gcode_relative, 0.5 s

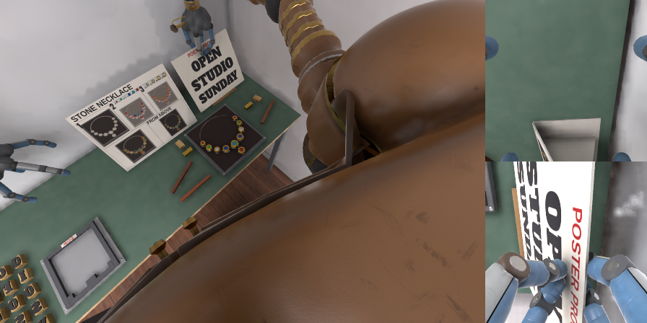R 866 -399 220, -3 0 -100, 80 -60 -3, 5, tips 0 -12 176, 15 2 179, 4 12 179, -13 -1 176. L 738 418 167, 2 -20 -98, 68 72 -13, 190, tips 0 105 179, 105 0 179, 0 -105 179, -105 0 179. Base. Camera 86 -35 810, 31 -25 -92, -61 -79 0

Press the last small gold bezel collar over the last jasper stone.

T1 G91 G1 X-0.7 Y0.0 Z1.2 A0.0 B0.7 C0.2 S0.0
T1 M100 (ring) -1.1 0.9 0.6
T2 G91 G1 X0.0 Y0.0 Z0.0 A0.0 B0.0 C0.0 S190.1
